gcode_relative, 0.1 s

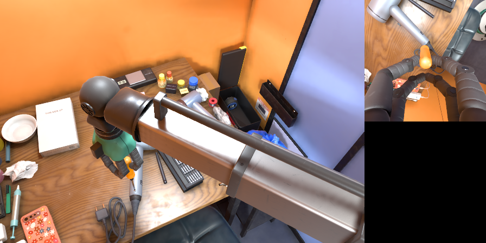R 688 440 562, -2 0 -100, -91 -41 2, 15, tips 19 -15 145, 18 17 146, -18 5 145, -18 -5 145. Camera 294 474 1236, 54 -27 -80, -43 -90 1

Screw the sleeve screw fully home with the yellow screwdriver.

G91 G1 X0.0 Y0.0 Z-1.5 A0.0 B0.0 C0.0 S0.6
